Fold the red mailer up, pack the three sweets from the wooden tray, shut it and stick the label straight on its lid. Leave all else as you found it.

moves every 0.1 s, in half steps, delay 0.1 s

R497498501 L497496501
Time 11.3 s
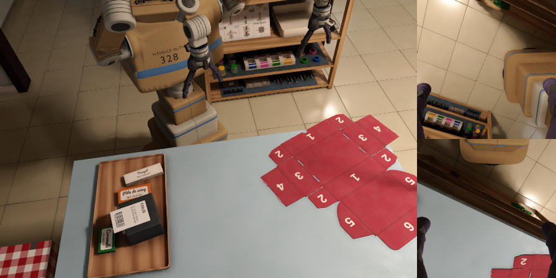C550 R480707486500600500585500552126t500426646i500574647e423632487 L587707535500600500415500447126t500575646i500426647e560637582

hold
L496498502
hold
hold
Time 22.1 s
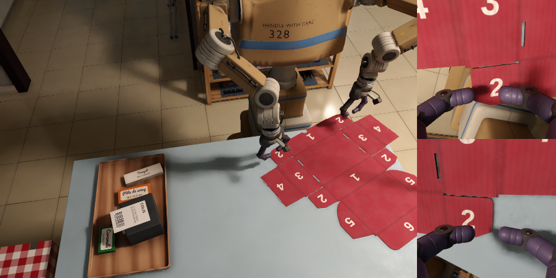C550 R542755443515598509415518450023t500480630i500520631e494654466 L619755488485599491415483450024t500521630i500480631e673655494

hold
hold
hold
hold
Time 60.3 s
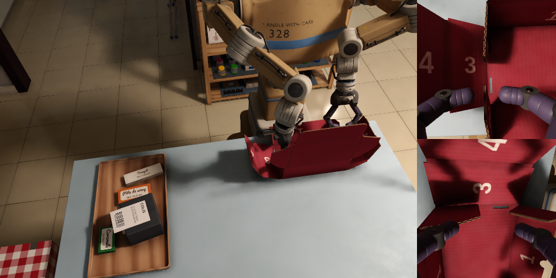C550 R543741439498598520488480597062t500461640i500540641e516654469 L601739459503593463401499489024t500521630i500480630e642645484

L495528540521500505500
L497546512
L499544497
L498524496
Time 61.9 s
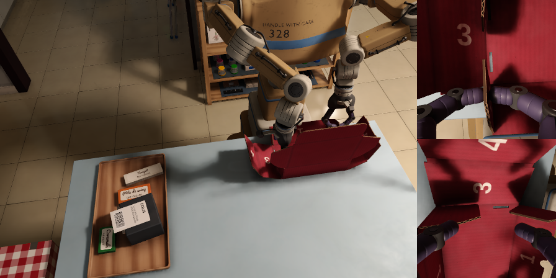C550 R543741439498598520488480597062t500461640i500540641e516654469 L601748465500597475401497489001t500510630i500492631e645651483

Lt500500499i500503498
Lt500497497i500507495
Lt500494495i500511492
hold
Lt500493496i500511494
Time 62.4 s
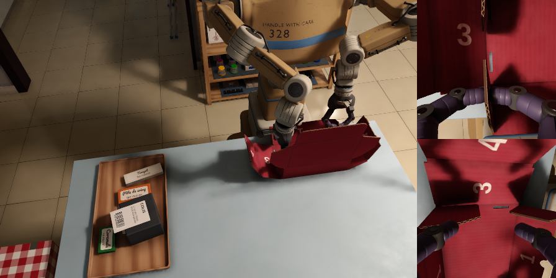C550 R543741439498598520488480597062t500461640i500540641e516654469 L601748465500597475401497489000t500509629i500494630e645651483

hold
hold
hold
L499498497503500499500
L500500486506500499500
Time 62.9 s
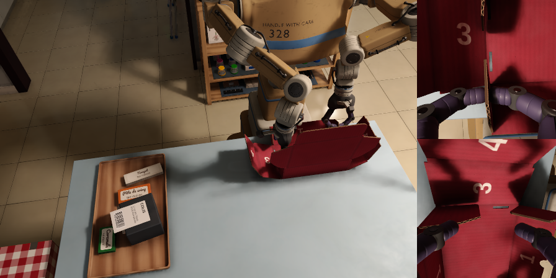C550 R543741439498598520488480597062t500461640i500540641e516654469 L601748465500597475401497489000t500509630i500494630e645651483

L499504477510500500500
Rt500484503 L499506473513500499500
R495512507 L502510472513500499500
L501514474510500500500
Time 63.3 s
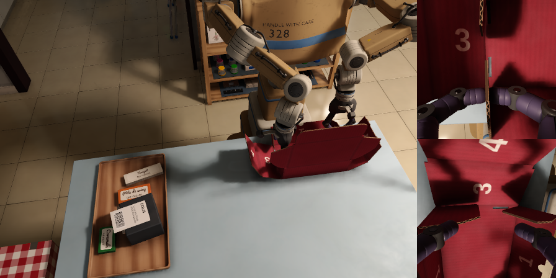C550 R543741439498598520488480597063t500460640i500540641e516654469 L601749461501598482401499488000t500509629i500494630e644652483

Rt500484502 L500518476510500500500
L501522477511500498500
L501524481511500498500
L500524486510500500500
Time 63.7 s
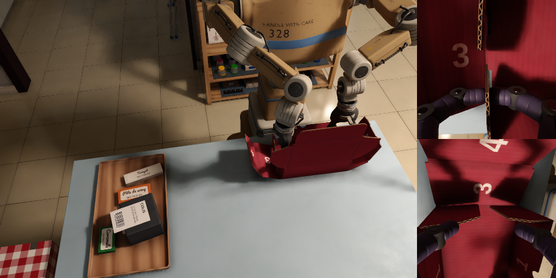C550 R543740439498598520488480597062t500461641i500540641e516654469 L601752455502599490401501488000t500509629i500494630e641655482

R493518510499500502500 L500520490506500499500
R493522514487502501500e450492488
R494524515478502497500e431486487
R497524512476502496500e444500490
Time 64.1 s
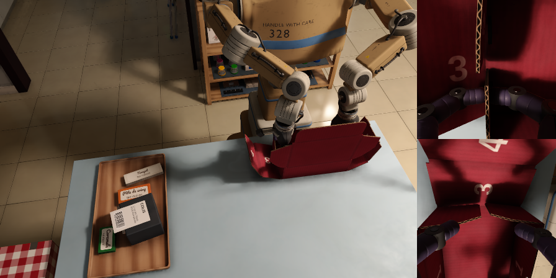C550 R543741440497599514489486598062t500461640i500540641e510652468 L601755453503600495401502488000t500509629i500494630e637658482

R499520509481502496500t500483501 Lt500497499i500506497
Lt500500499i500501500
R499514502 Lt500502500i500498500
Rt500489502 Lt500504500i500496500
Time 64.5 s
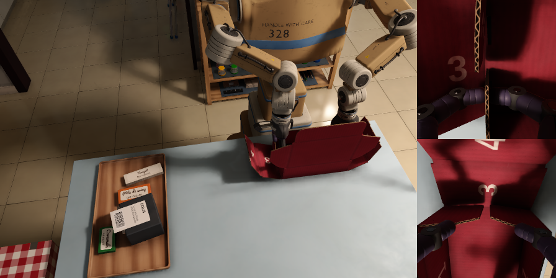C550 R543743441500600498490502599067t500456640i500540641e500651466 L601755453503600495401502488000t500509629i500494630e637658482

R498516503506500502500t500491502 Lt500511501i500488500
Rt500494502 Lt500518502i500481500
Rt500496502 Lt500512502i500486501
Rt500497503 Lt500505501
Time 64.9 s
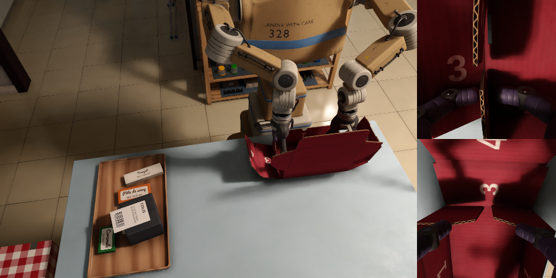C550 R543742441500600497490503599071t500453640i500541641e500650467 L601756453503600495401502488021t500521630i500483630e637658482

Rt500498503
Rt500499503i500499501 Lt500499499i500499500
Rt500498502
Ri500499501
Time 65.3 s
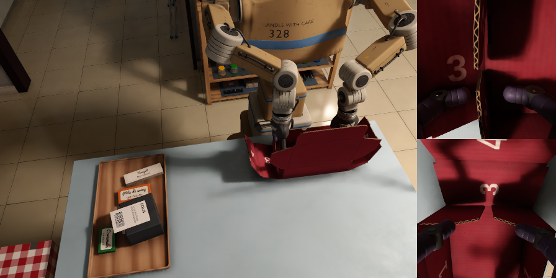C550 R543743441500600497490503599066t500458642i500540641e500650467 L601756453503600495401502488034t500526630i500475631e637658482

hold
hold
hold
Rt500493501i500501501
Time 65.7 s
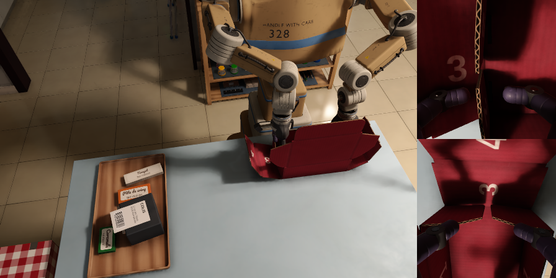C550 R543743441500600498490502599061t500461641i500539641e500651467 L601756453503600495401502488034t500525630i500475631e638658482

Rt500492501i500502501
hold
Ri500503501 L499492502
Rt500492501 L499456502
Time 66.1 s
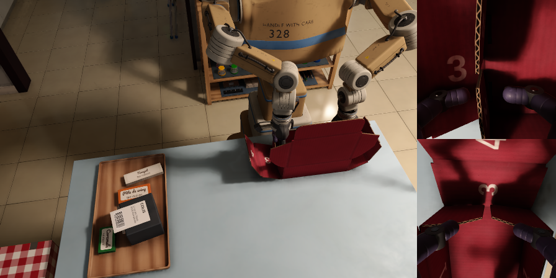C550 R543743441500600499490501599061t500461641i500538641e500651466 L601756453503600495401502488034t500525630i500475631e638658482

Rt500491501i500504501 L498416503
L499400502
Ri500504501 L504404501501500503500
Rt500492502i500505501 L519426496495502514500e552450519
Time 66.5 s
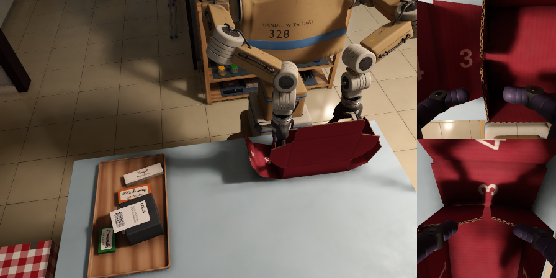C550 R543743441500600499490501599062t500459640i500538641e500651467 L601739453502600494401502488034t500525630i500475631e640649483

L536444490489506524500e596470527
L550464491486506531500e620494536
Ri500505502 L559478492485506533500
L568492496485506533500
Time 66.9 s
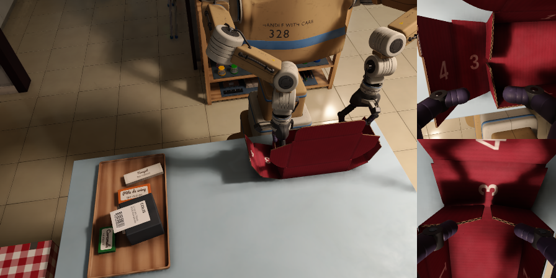C550 R543743441500600499490501599063t500459640i500539641e500651466 L609729451484598486402482492034t500525630i500475631e658642489

L573502499484508530500
Ri500506502 L576506499484508530500
L576510499486506531500
L569522499485506533500
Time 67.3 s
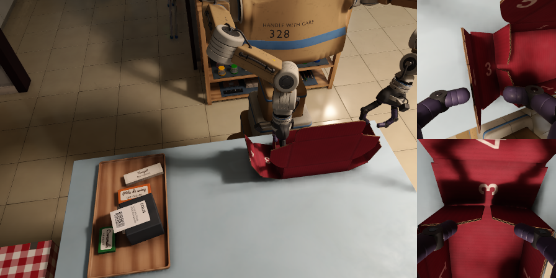C550 R543743441500600499490501599063t500459640i500539641e500651467 L624729450461589477408460501034t500525630i500475631e683649503

L554534498485506533500
Rt500493502 L538548497483506532500
Ri500506502 L525562495484506530500
L503574488487504523500
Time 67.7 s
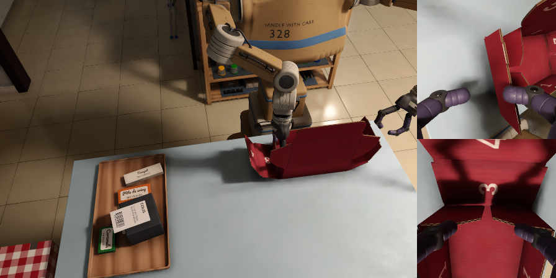C550 R543743441500600499490501599064t500459641i500539641e500651467 L634738449440574470421440511034t500525630i500475631e696661517

Ri500507502 L484578484493502514500
L481552489495502507500
hold
Rt500493502 L494500501
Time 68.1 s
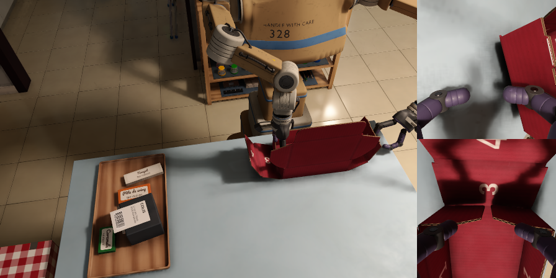C550 R543743441500600499490501599064t500459641i500540641e500651467 L633751446432566468427433516034t500525630i500475631e694672515

hold
Ri500507501
hold
L497496501
L496494499
hold
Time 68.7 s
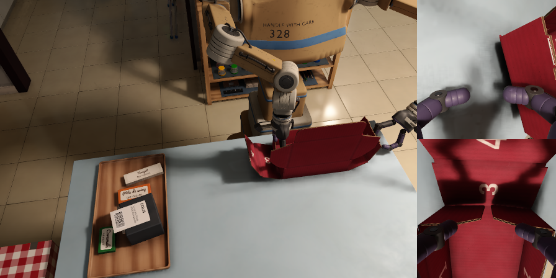C550 R543743441500600499490501599064t500459641i500540641e500651467 L633751446433566468427434516034t500525630i500475631e694672515

Rt500494502
hold
hold
Rt500493501 L456488489
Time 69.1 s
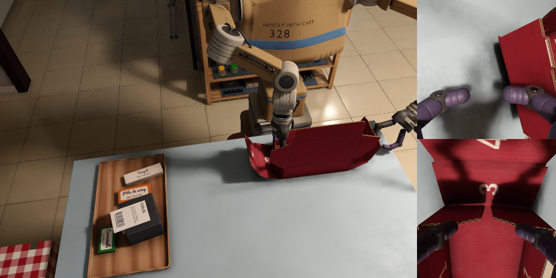C550 R543743441500600499490501599064t500460641i500541641e500651467 L632750446433566468427434516034t500525630i500475631e694672515

L419476481500502500500
Ri500506502 L421470485
L442470492t500501500e480486472
L452474496
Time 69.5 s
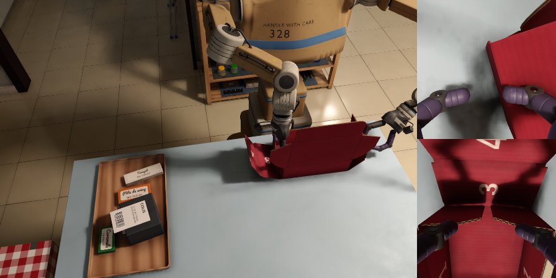C550 R543743441500600499490501599064t500459641i500540641e500651467 L620747443432566468427434516033t500525630i500475631e690672510

L452480496
L451486498
L447488495t500500501
L447494495
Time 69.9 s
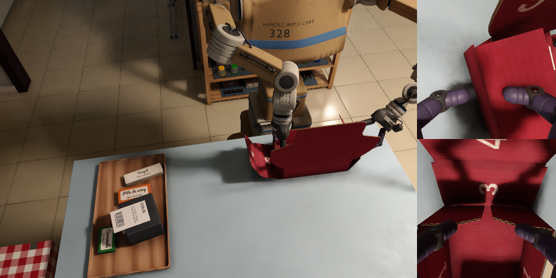C550 R543743441500600499490501599064t500459641i500540641e501650467 L610743442432566468427434516034t500526630i500475631e687670505

Ri500506502 L449500497
Rt500494502 L458508498
L474514499499500497500
L486514500493496488500t500501501
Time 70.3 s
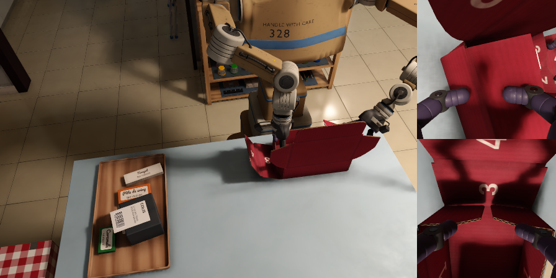C550 R543743441500600499490501599064t500459641i500540641e501650467 L600743441432566468427434516033t500525630i500475631e682671501

L490514500486490478500
Rt500494501 L494512501481488475500t500501501
L494512501480488472500
Rt500495501 L494514501482488470500
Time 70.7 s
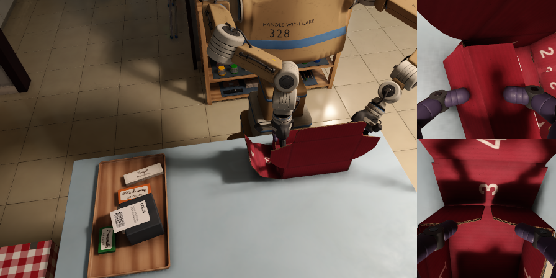C550 R543743441500600499490501599064t500459641i500540641e501650467 L599746440443571459419444517034t500526630i500475631e680671499

L496512502483486472500
L497510501483484472500
L496510499486482471500
Rt500495502 L497510498486480471500
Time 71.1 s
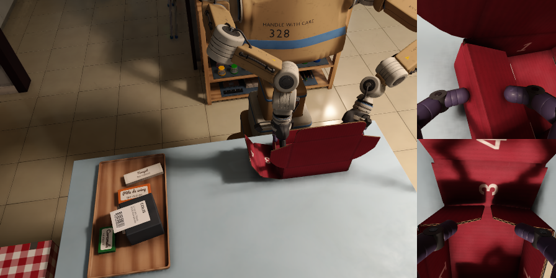C550 R543743441500600499490501599064t500459641i500540641e501650467 L599749440462574445408464515035t500526631i500475631e673671494

Ri500506501 L497510498486480471500t500499500
L497512498488480472500t500499499
L497514498489478473500
L498516496491476474500i500501500
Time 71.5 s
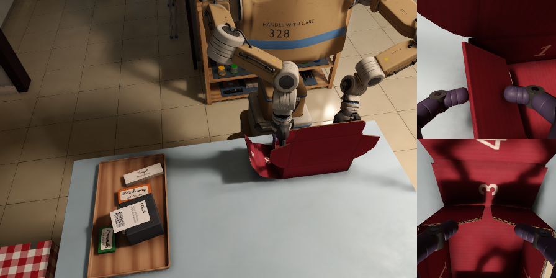C550 R543743441500600499490501599063t500460641i500540641e501651467 L599751439486574434401484504035t500526630i500474631e660673487

Ri500507502 L498516496493478475500t500498500i500503499
L501510498497486483500t500494498i500510496
L504504501t500489496i500516493
L506500502499498497500
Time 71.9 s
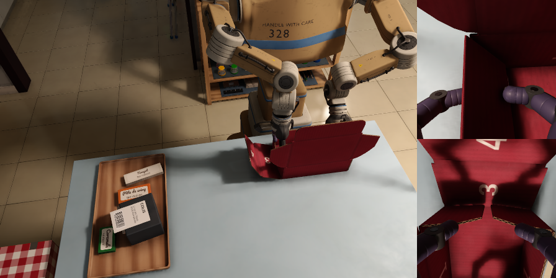C550 R543743441500600499490501599063t500460641i500540641e501650467 L599754438506571430400499491032t500525630i500476630e643679484

Rt500493501 L505498503t500496498i500509496
L505498503t500498499i500506498
L505498503t500501500i500501500
L505498503
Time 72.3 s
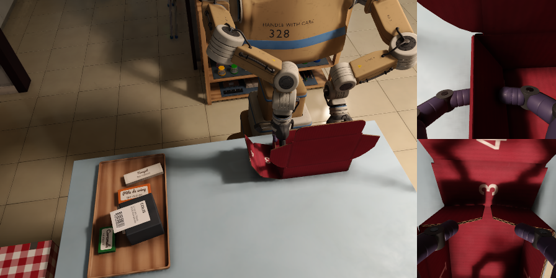C550 R543743441500600499490501599063t500460641i500540641e501650467 L600754438507571430400500490022t500521628i500482628e643679484

L505498503t500497499i500502499
L505498503t500496498i500505497
Rt500493502 Lt500494497i500506496
Ri500508502 L504500501t500493496i500507496
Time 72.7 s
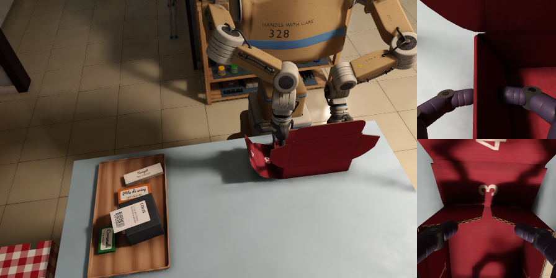C550 R543743441500600499490501599063t500460641i500540641e501651467 L601754438507571430401500490023t500523629i500483628e644679484

Lt500491496i500507496
L503498502i500507497
Lt500486495i500512496
hold
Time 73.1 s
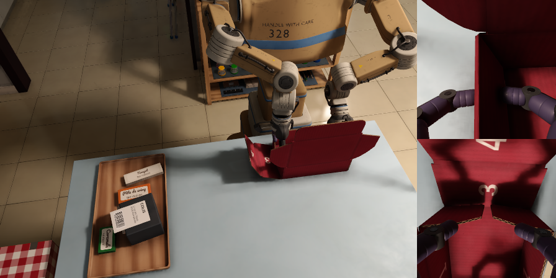C550 R543743441500600499490501599063t500460641i500540641e501650467 L601754438507571430401500490020t500522629i500485627e644679484

L503498502t500486494i500513495
L504498501i500514494
Rt500492501 L504504501
L504514501t500487493i500513494
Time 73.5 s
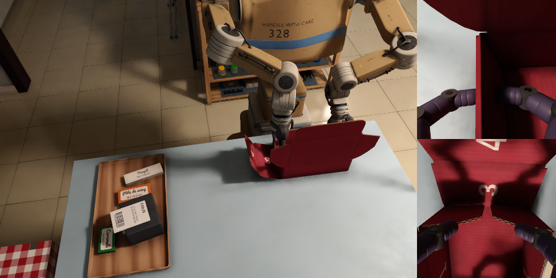C550 R543743441500600499490501599063t500460641i500540641e501651467 L601754438507571430401500490016t500519630i500486628e644679484

L503522502
Ri500509501 L501528503
L499528504t500491496i500513495
Ri500510502 L499522504
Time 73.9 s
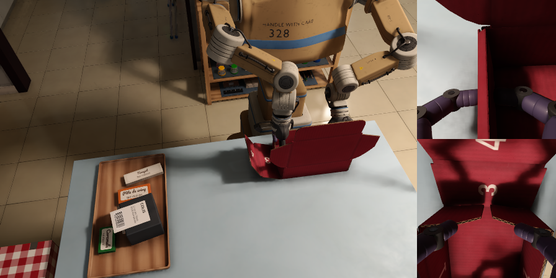C550 R543743441500600500490500599063t500459641i500539641e501651467 L602757438507571430401500490008t500513627i500488627e645680485

Ri500509502 L499524504t500493498i500513494
L498528503t500493498i500514494
Rt500494502 L498528503497500498500
Ri500506502 L499526502496496495500t500494498i500513494
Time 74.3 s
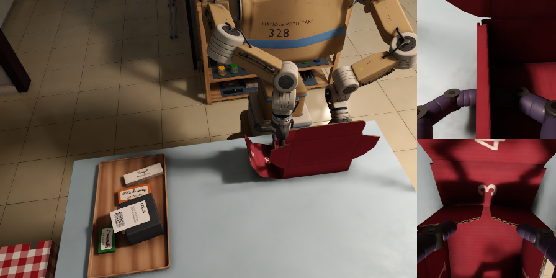C550 R543743441500600499490501599067t500458640i500542641e501651466 L602758438508572431401501489005t500510626i500489628e645680485

L499524502493496495500t500498499i500506498
Rt500495502i500505502 L499522502493496495500t500501500i500500499
L499522502493496495500t500503500i500498500
L499520502492496494500i500497500
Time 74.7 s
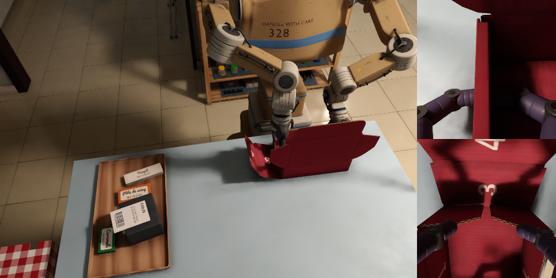C550 R543743441500600499490501599066t500459641i500542641e501651467 L602759438511573433401503487005t500511627i500489628e642682485

Ri500505501 L499518502490496493500
Ri500504501 L498518499490496493500i500499500
Rt500493501 L498508499488500499500
L498494499487506505500t500502501i500499501
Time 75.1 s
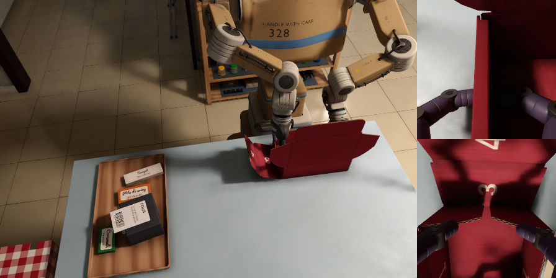C550 R543743441500600499490501599065t500460641i500542641e501651467 L602760439513574434401505486010t500513627i500486628e641682485

Ri500504502 L498490499487506505500t500503502
Ri500504502 L500492500i500498502
Lt500502502
Rt500491501 Li500498501
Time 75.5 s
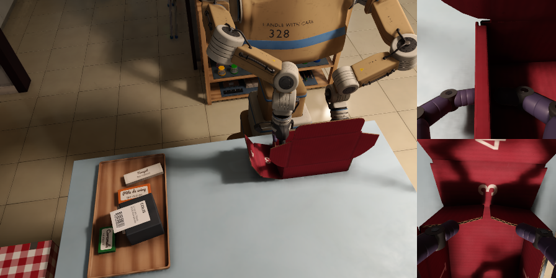C550 R543743441500600500490500599063t500461641i500541641e501651467 L602758438507572431401500489014t500516628i500485629e645681485

Rt500494500i500500498 Lt500498501i500501501
R496488509497492498500t500505495i500488490 Lt500495501i500504501
R496452517489480495500t500512490 Lt500495500
R494440515484470491500i500489493 Lt500496500i500505500
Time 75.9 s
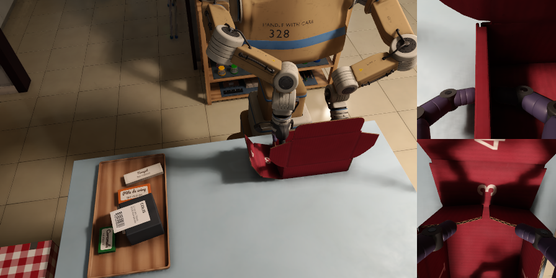C550 R543743441500600499488501599061t500459639i500537638e499650467 L602758438508571430401500489012t500514630i500485631e644681485

R490462510484466491500t500506495i500498497 Lt500497500i500501500
R488484504484468491500t500502498i500496498 Lt500501499i500503498
R487490501482468490500t500503499i500497499 Lt500496496i500510494
R486492500482466490500t500497504i500493498 Lt500491493i500517489
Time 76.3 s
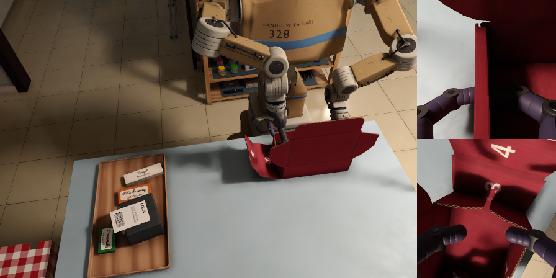C550 R541734443508599488466515593039t500471630i500527631e489644468 L602758438508571430401500489008t500512630i500487631e645681485

R484492501482464490500t500502500i500499500 Lt500489493i500518488
R483492500482466490500
R481492499482466490500 Lt500488493i500518488
R471494497482466490500
